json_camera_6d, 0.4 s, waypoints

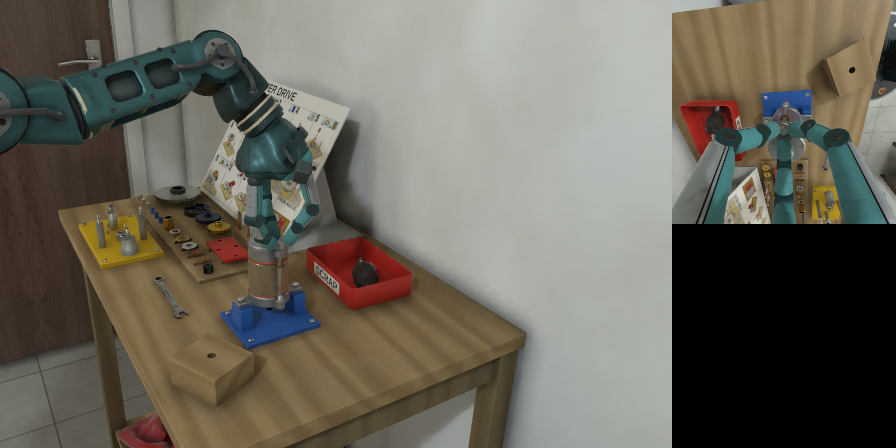R -80 15 821, 1 91 42, -100 -1 5, 13, tips 0 -15 152, 13 7 152, -13 7 152. Base. Camera 494, 2 -92 -39
{"arm": {"position": [-0.080, 0.015, 0.821], "rotation": [-0.045, 0.416, -0.908, -0.999, -0.009, 0.046], "gripper": 0.013, "thumb": [0.000, -0.015, 0.152], "index": [0.013, 0.007, 0.152], "middle": [-0.013, 0.007, 0.152]}, "base": [0.000, 0.000, 0.000]}

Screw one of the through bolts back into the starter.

{"arm": {"position": [-0.079, 0.022, 0.824], "rotation": [0.369, 0.380, -0.848, -0.929, 0.167, -0.329], "gripper": 0.005, "thumb": [0.000, -0.011, 0.152], "index": [0.009, 0.006, 0.152], "middle": [-0.009, 0.006, 0.152]}, "base": [0.000, 0.000, 0.000]}
